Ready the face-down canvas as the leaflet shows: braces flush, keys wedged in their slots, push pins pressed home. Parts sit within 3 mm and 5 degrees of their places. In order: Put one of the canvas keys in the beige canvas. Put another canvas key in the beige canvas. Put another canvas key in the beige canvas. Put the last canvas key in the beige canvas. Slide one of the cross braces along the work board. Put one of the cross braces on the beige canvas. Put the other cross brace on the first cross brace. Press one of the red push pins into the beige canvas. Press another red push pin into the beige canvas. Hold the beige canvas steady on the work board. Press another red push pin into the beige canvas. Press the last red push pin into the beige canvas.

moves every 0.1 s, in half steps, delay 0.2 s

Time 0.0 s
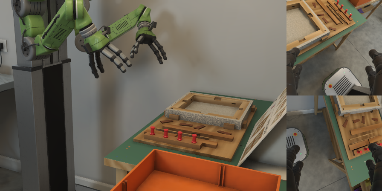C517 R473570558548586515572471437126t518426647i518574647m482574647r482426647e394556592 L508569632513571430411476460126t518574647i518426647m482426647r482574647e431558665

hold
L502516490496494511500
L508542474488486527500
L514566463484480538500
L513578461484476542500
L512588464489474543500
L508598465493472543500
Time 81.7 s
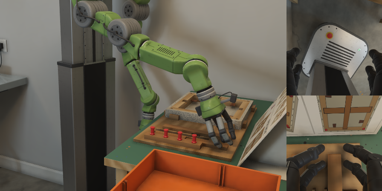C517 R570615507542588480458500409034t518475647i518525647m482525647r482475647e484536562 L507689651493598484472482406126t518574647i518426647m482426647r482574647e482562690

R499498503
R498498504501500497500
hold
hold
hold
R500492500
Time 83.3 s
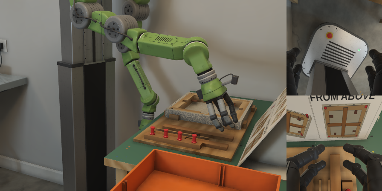C517 R571601507544588480458500409034t518475647i518525647m482525647r482475647e481533564 L507689651493598484472482406126t518574647i518426647m482426647r482574647e482562690

R494498499 B500500501
R489498495500502500500 B500500504
R484498491 B501500507
R479498487500504500500 B501500510
R475498483500506500500 B501500512
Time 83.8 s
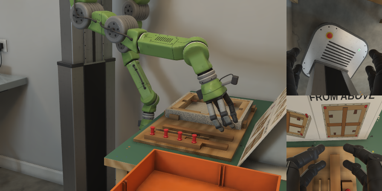C517 R570601507544588480458500409034t518475647i518525647m482525647r482475647e481533564 L507689651493598483473482405126t518574647i518426647m482426647r482574647e482562690

R468500480500506500500 B501501514
R464498478498506501500 B502501516
R459498476498508501500 B502500518
R457498472500508500500 B502500520
R452500470500508500500 B502501522
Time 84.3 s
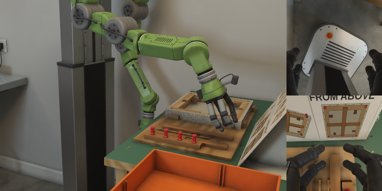C517 R571601507543588479457500410034t518475647i518525647m482525647r482475647e481535565 L508689653494598483479482404126t518574647i518426647m482426647r482574647e480562691

R452498467500508500500 B502501523
R451500468500510500500 B502500523
R449498468500510500500 B503500523
R448500468500510500500 B503501524
R451498466500510500500 B502501524
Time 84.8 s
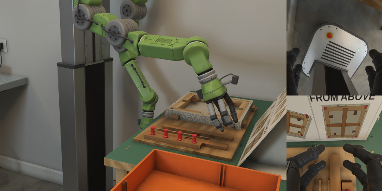C517 R570601507543588480458500409034t518475647i518525647m482525647r482475647e482537566 L508689657496598483487482402126t518574647i518426647m482426647r482574647e477562692

R451500470498510501500 B502501523
R452498471498508501500 B502500522
R454500472500508500500 B502500521
R459498473500508500500 B502501520
R461500476500508500500 B502501518
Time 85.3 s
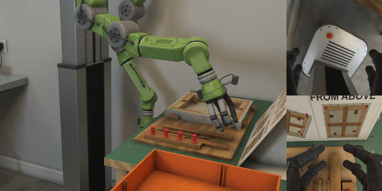C517 R571601508544588480458500409034t518475647i518525647m482525647r482475647e483538567 L508689661497598482495482402126t518574647i518426647m482426647r482574647e474562693

R467498478500506500500 B502500516
R473498482500504500500 B501500514
R476498485500504500500 B501501511
R480498490500504500500 B501500509
R486498494 B501500506
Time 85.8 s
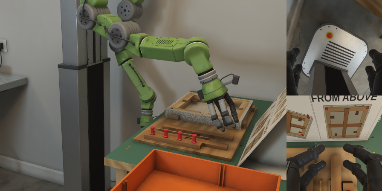C517 R571601508544588480458500409034t518475647i518525647m482525647r482475647e484539568 L507689663498598482500482402126t518574647i518426647m482426647r482574647e472562694

hold
hold
R498498501
hold
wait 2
R481518508512500526500t500502500i500498500m500498500r500502500
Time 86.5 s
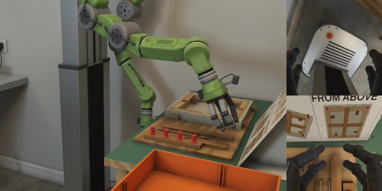C517 R571601508544588480458500409034t518475647i518525647m482525647r482475647e484539569 L507689664498598482501482402126t518574647i518426647m482426647r482574647e472562694

R465538515524500551500t500504499i500494499m500494499r500507499
R459546517527502563500t500502500i500498500m500498500r500503500
R459544517526502559500t500502499i500497499m500497499r500503499e582464448 Le499500498
R474524510516500539500t500506499i500492498m500492498r500508498e554480465
Rt500501500i500498500m500498500r500502500
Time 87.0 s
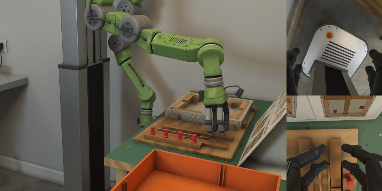C517 R562610511507600497457500410028t518478646i518522646m482522646r482479646e498531559 L507689664498598482501482402126t518574647i518426647m482426647r482574647e472562694

Rt500504499i500493498m500493498r500507498
R495496504t500498501i500503501m500503501r500496501
R497500503
R496514501
R496526501i500502501
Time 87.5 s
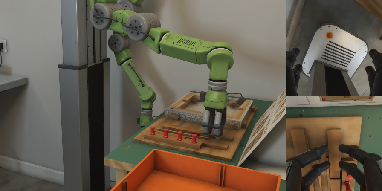C517 R561611512500600500458500409022t518480646i518518646m482518646r482482646e501530557 L507689664498598482501482402126t518574647i518426647m482426647r482574647e472562694

R494530502
R496524501
R496512501
hold
hold
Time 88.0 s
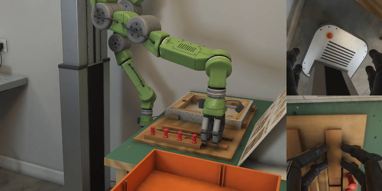C517 R560618512500600500458500409025t518480647i518520647m482520646r482480646e501532557 L507689664498598482501482402126t518574647i518426647m482426647r482574647e472562694

hold
Rt500505500i500495500m500496500r500504500
hold
Rt500500499i500499500m500499500r500499500
Rt500505497i500491496m500492497r500508497
Rt500508498i500489496m500490497r500511497
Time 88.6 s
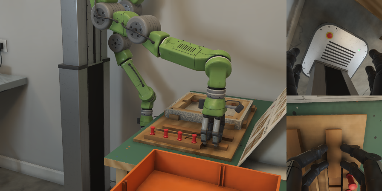C517 R560617512500600500458500409020t518482647i518518647m482518646r482481647e501532557 L507689664498598482501482402126t518574647i518426647m482426647r482574647e472562694

Rr500510497
R499502502502500499500t500505499i500491497m500491497r500510497
Rt500505498i500489497m500490497r500511497
Rt500506498i500488496m500489496r500512496
R497490503t500507497i500487495m500487495r500514495
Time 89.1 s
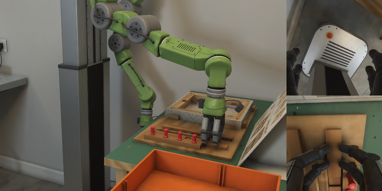C517 R560617512500600500458500409014t518486646i518516646m482516646r482483646e501532557 L507689664498598482501482402126t518574647i518426647m482426647r482574647e472562694

R499468502t500508496i500485494m500486494r500515494
R501444504t500509496i500484494m500485494r500517494
R502432514500496500500t500510496i500483493m500484493r500518493
R506440542500484500500t500511495i500482492m500482492r500519492
R517462576500466500500t500512495i500480492m500481492r500520492
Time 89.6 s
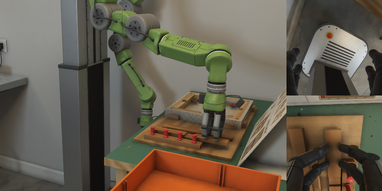C517 R560610513501600500458500409014t518486646i518515646m482516646r482483646e499529559 L507689664498598482501482402126t518574647i518426647m482426647r482574647e472562694

R526484607501454502500t500513494i500479490m500480491r500522490
R531494624501446502500t500514494i500478490m500479490r500523490
R532498632501444502500t500515493i500477489m500477489r500524489e496514556
R531500635501444502500t500516493i500476488m500476489r500525488e497514553
R528500634502444501500t500517492i500474487m500475487r500527487e502508549
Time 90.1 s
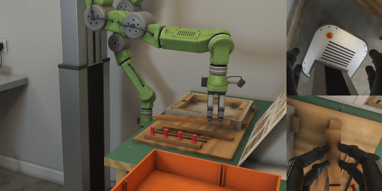C517 R566603536500600499493499400014t518486646i518515646m482515646r482483646e497531572 L507689664498598482501482402126t518574647i518426647m482426647r482574647e472562694

R527498632502442499500e506504546
R527500632502442499500t500518491i500472486m500473486r500529486e510504545
R527498632502444499500t500519491i500471485m500472485r500530485e513504544 Le500502500
R525498630502444501500t500520490i500470484m500471484r500531484
R524498628502444501500t500521489i500469483m500469483r500532483
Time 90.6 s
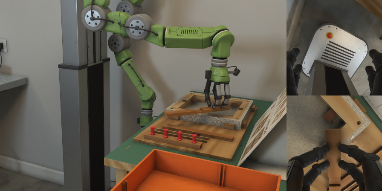C517 R574603568500600499539499408014t518486646i518515646m482515646r482483646e498532583 L507689664498598482501482402126t518574647i518426647m482426647r482574647e471562694

R522500629502444499500
R522498629502444499500
R520504615502450499500
R515516592502460499500
R509520558502472499500
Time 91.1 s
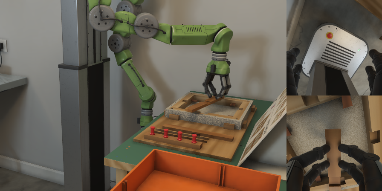C517 R581603605500600500582500443014t518486646i518515646m482515646r482483646e506531597 L507689664498598482501482402126t518574647i518426647m482426647r482574647e471562694

R503510524
hold
hold
hold
hold
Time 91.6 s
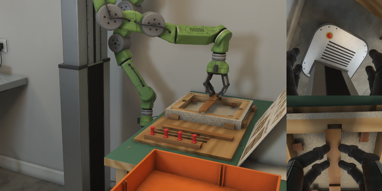C517 R583606616499600500591501458014t518486646i518515646m482515646r482483646e509531601 L508689664498598482501482402126t518574647i518426647m482426647r482574647e471562694

R499500504493500492500
R500500506489500485500
R500502506487500483500
R500502506489500485500
R499508504493500490500
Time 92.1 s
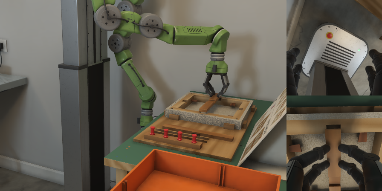C517 R584606617506600496590492458014t518486646i518515646m482515646r482483646e505534602 L508689664498598482501482402126t518574647i518426647m482426647r482574647e471562694

R499510502494500495500
R501508502498500499500
R502502506
R501498504501500498500
R498500501503500497500
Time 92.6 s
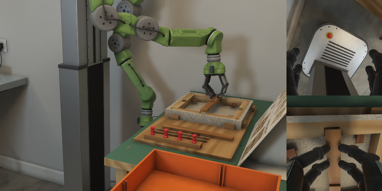C517 R584608618512599490590485458014t518486646i518515646m482515646r482483646e503535603 L507689664498598482501482402126t518574647i518426647m482426647r482574647e471562694

R498500499506500498500
R498500499506500498500
R496500501
R494500502
R492500502
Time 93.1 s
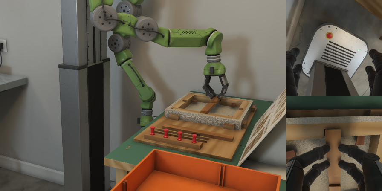C517 R584609618514599493589485458014t518486646i518515646m482515646r482483646e502536602 L507689664498598482501482402126t518574647i518426647m482426647r482574647e471562694

R492500502502500501500
R496500499504500507500
R499502498507500515500
R503502497510500520500
R503502497510500518500
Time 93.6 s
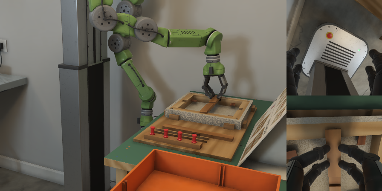C517 R584609618511599495590488458014t518486646i518515646m482516646r482483646e504535602 L507689664498598482501482402126t518574647i518426647m482426647r482574647e471562694

R501502496505500511500
R499500496
R497500497
R497502497
R499504498
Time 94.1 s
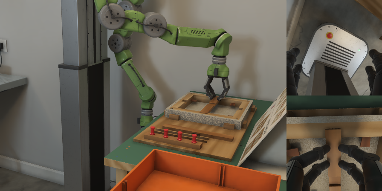C517 R584610618500600500591500458014t518486646i518516646m482516646r482483646e510532602 L508689664498598482501482402126t518574647i518426647m482426647r482574647e471562694

R500508500
hold
hold
hold
Rt500519491i500471485m500472485r500530485
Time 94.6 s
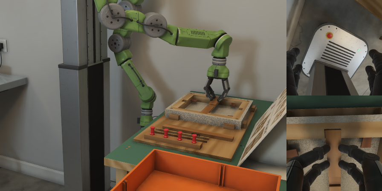C517 R584611618500600499591500458014t518486646i518515646m482516646r482483646e511532602 L507689664498598482501482402126t518574647i518426647m482426647r482574647e471562694

Rt500509496i500484493m500484493r500517493
Rt500497500i500500499m500500499r500501499
Rt500492501i500506500m500506500r500495500
R498500499t500491501i500508501m500508501r500494500
Rt500494501i500507501
Rt500499500i500503500m500503500r500498500
hold
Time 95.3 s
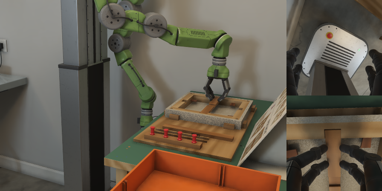C517 R584611618500600500591500458024t518479646i518519646m482519646r482480646e511532602 L508689664498598482501482402126t518574647i518426647m482426647r482574647e471562694

Rm500499500
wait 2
R498480501501500502500
R497462497501502502500t500502500i500498500m500499500r500502500
R494456473500516500500t500504499i500495499m500495499r500505499
R486464441500532500500t500501500i500499500m500499500r500501500
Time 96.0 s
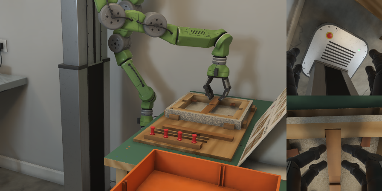C517 R585608618499600500590501457027t518478646i518522646m482522647r482478646e511530602 L508689664498598482501482402126t518574647i518426647m482426647r482574647e471562694

R482478405500550500500t500504499i500495499m500494498r500505499
R479492381500562500500t500499501i500501501m500501501r500499501e473508452
R478500371500566500500m500502501e474510449
R478500371500566500500m500503501e479506452
R476500372499566502500t500499500e484502453
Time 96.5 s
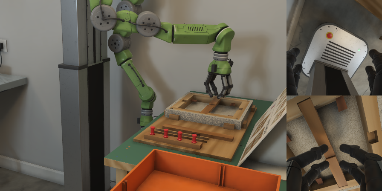C517 R580603593500600501562501422023t518481647i518519646m482519647r482481646e504531591 L507689664498598482501482402126t518574647i518426647m482426647r482574647e471562694

R474498372498568501500
R471500371498568501500
R471500371498566501500
R471498371498566501500
R470500375498564501500
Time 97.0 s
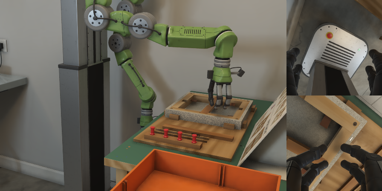C517 R574603559500600501505501400024t518480647i518520647m482520647r482480647e500530578 L507689664498598482501482402126t518574647i518426647m482426647r482574647e472562694

R474510393498556501500
R478520415498544501500
R485534444498528499500
R491542469498516499500
R495530489
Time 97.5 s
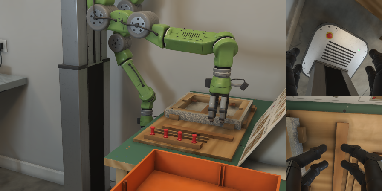C517 R568607533500600501460501408024t518480647i518520647m482520647r482480647e501529567 L507689664498598482501482402126t518574647i518426647m482426647r482574647e472562694

R498508499498502499500
hold
hold
hold
hold
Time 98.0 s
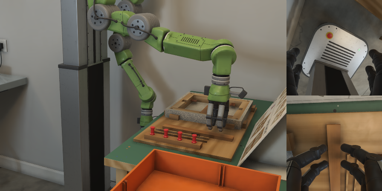C517 R567611531500600500457500410024t518480647i518520647m482520647r482480647e501531567 L507689664498598482501482402126t518574647i518426647m482426647r482574647e472562694

R500514500
R502528499501500502500
R500532500
R500524500
R498514501
hold
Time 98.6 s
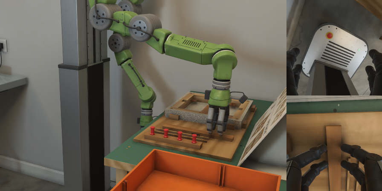C517 R568617531499600501457500410024t518480647i518520647m482520647r482480647e503532566 L507689664498598482501482402126t518574647i518426647m482426647r482574647e472562694

hold
hold
Rm500497500
Rm500495500
Rt500505499i500493498m500494498r500507498
Rt500507498i500491497m500492497r500510497
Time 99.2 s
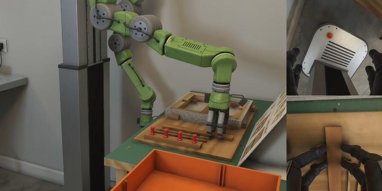C517 R568618531500600500457500410025t518479647i518520647m482520647r482479647e503532566 L507689664498598482501482402126t518574647i518426647m482426647r482574647e472562694

Ri500491497
Rt500505498i500492498m500493498r500508498
Rt500503499i500492498m500492498r500509498
Rt500503499i500491497m500491497r500510497
Rt500504498i500490496m500490496r500512496
R497500503t500505498i500488496m500488496r500513495
R497482503t500506498i500487495m500487495r500514495
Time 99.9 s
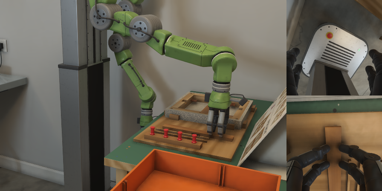C517 R568617531500600500457500410014t518486645i518516646m482516646r482483646e503532566 L507689664498598482501482402126t518574647i518426647m482426647r482574647e472562694

R499460502t500507497i500486494m500486494r500516494
R501438504t500508497i500485494m500485494r500517493
R502436514t500509496i500484493m500484493r500519492
R513448542t500510496i500482493m500482493r500520492
R523468570t500511496i500481492m500481492r500521491e503494530
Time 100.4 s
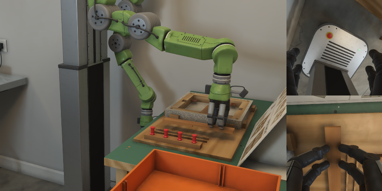C517 R568607532500600500457500410014t518485645i518515645m482515646r482483646e501529567 L507689664498598482501482402126t518574647i518426647m482426647r482574647e472562694

R531486595t500512495i500480491m500480491r500522490e508508539
R536494606t500513494i500479490m500479490r500524489e513514542 Le498502501
R538498612t500514494i500478489m500478489r500525488
R538498612t500515493i500476488m500477488r500526487
R536500612t500516493i500475488m500475488r500527487
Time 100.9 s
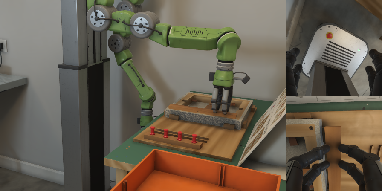C517 R576603553500600500457500410014t518485645i518515646m482515646r482483646e503530575 L508689664498598482501482402126t518574647i518426647m482426647r482574647e471562694

R538498610t500517492i500474487m500474487r500529486
R538498610i500473486m500473486r500530485
R536500606t500518491i500472485m500472485r500531484e531504541 Le502500499
R529510587t500519490i500471484m500471484r500532483e528510536
R520520565
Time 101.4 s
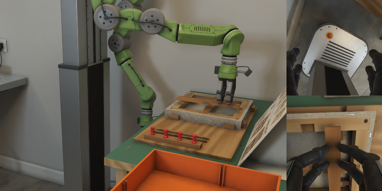C517 R587603585499600500457499410014t518485645i518515646m482515646r482483646e512528588 L508689664498598482501482402126t518574647i518426647m482426647r482574647e472562694

R508516533
R501504510501498498500
R498498499
hold
hold
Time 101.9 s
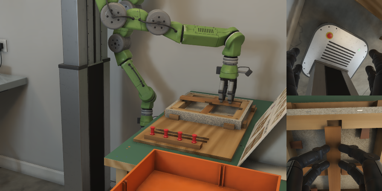C517 R590606594500600500458500409014t518485645i518515646m482515646r482483646e515528592 L508689664498598482501482402126t518574647i518426647m482426647r482574647e471562694

hold
R504500499494500506500
R507502496485500511500e538488514 Le502500499
R509500495481502512500e541490517 Le504500499
R507502496483502512500e536492516 Le504498499
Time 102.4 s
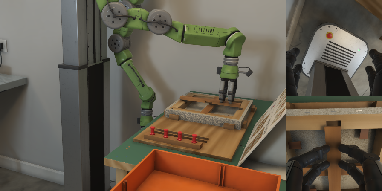C517 R591607593496600495458494409014t518485645i518515646m482515646r482483646e519527593 L507689664498598482501482402126t518574647i518426647m482426647r482574647e471562694

R505504496490500507500
R499508498
R499506498
R503502495
R503498495499500498500
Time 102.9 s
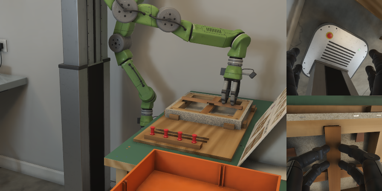C517 R592609592490599487458484411014t518485645i518515646m482515646r482483646e524526595 L507689664498598482501482402126t518574647i518426647m482426647r482574647e472562694

R499500498498500494500
R500500500498500494500
R498500501498500494500
R499500502
R501500504
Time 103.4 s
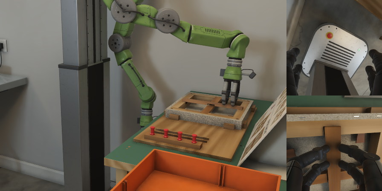C517 R593609592493599486458484411014t518485645i518515646m482515646r482483646e523527595 L507689664498598482501482402126t518574647i518426647m482426647r482574647e472562694

R501500504
R499500504
R498500501506500494500
R497500497516500491500
R496502495520500490500
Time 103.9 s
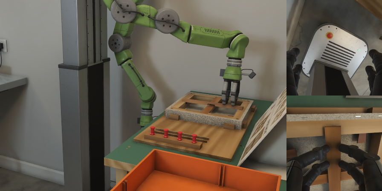C517 R593609593494599487458486410014t518485645i518515646m482515646r482483646e522528595 L508689664498598482501482402126t518574647i518426647m482426647r482574647e472562694

R494502495518500490500
R495502497511500495500t500519490i500470483m500470483r500533482
R496504499
R496502499
R496504499
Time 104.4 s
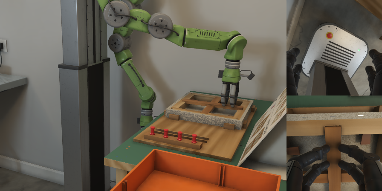C517 R593610592500600499458500409014t518485645i518515646m482515646r482483646e517531591 L507689664498598482502482402126t518574647i518426647m482426647r482574647e472562694

R495506497
R497508497
hold
hold
hold
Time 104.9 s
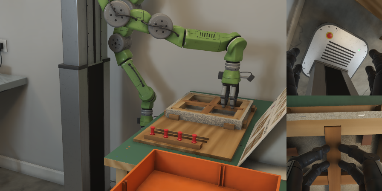C517 R593611592500600500458500409014t518485645i518515646m482515646r482483646e517532591 L507689664498598482501482402126t518574647i518426647m482426647r482574647e472562694

Rt500517492i500473486m500473486r500530485
Rt500508496i500485493m500485493r500517492
Rt500497500i500501499m500501499r500501499
Rt500493502i500507501m500507501r500496501
Rt500492502i500508501m500508501r500495501
Rt500495501
Ri500502500m500502500r500495500
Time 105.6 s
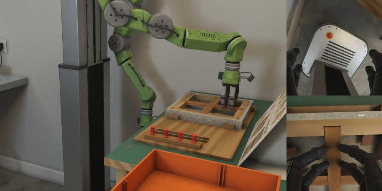C517 R592611592500600499458499409024t518479647i518520646m482520646r482481646e517532591 L507689664498598482501482402126t518574647i518426647m482426647r482574647e472562694

Rr500498500
Rr500500499
Rr500501500
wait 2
R500484500502502499500
R502464499
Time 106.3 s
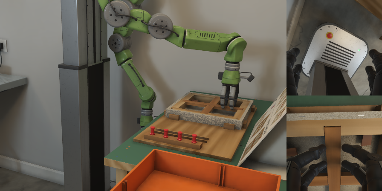C517 R592612592500600499458499409028t518478646i518522646m482522646r482478647e517532591 L507689664498598482501482402126t518574647i518426647m482426647r482574647e472562694

R499442498
R496434499
R496454499
R496482501
hold
